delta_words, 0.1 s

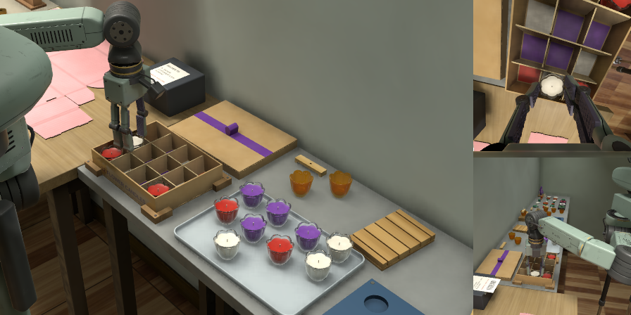R -211 815 1242, 0 100 0, -55 0 -84, 45. Base. Camera 877, 0 58 82, 100 0 0

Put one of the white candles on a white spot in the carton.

R right 0 open 9 B500500500
